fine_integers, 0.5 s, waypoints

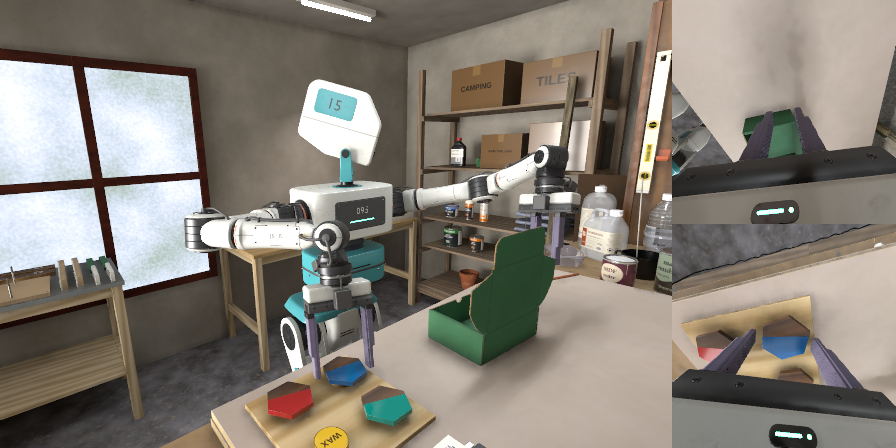R 505 -339 73, 20 -6 -98, 30 95 0, 98. L 610 221 203, 13 -21 -97, 99 -2 14, 38. Base. Camera 1022 -702 502, -80 55 -22, 57 82 -3
50486,-33891,7251,4447,29015,-470,9808,60987,22094,20276,20882,20078,-680,3800,0,0,0

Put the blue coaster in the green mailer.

50494,-33892,7191,4446,29015,-470,6668,60982,22098,20275,20881,20079,-681,3800,-1,2,0
